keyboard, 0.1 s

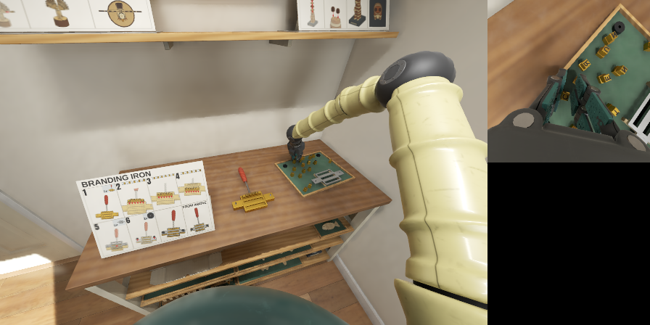R 327 616 796, 30 90 33, 73 0 -68, 19. Base. Camera 664, 0 64 77, 100 0 0

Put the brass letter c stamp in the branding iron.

> x19
